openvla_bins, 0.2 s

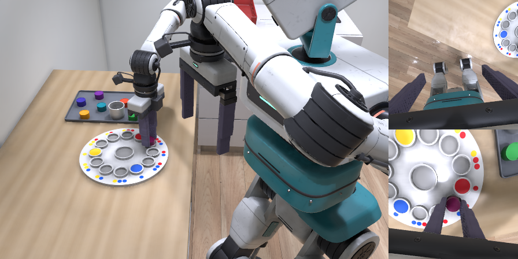R -138 28 1231, -1 80 60, 43 -53 73, 30. L 21 -2 824, -2 80 59, -50 -52 69, 128. Base. Camera 790, 2 -80 -59

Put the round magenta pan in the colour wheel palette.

128 128 128 128 128 128 91 128 128 128 128 128 128 255 128 128 128
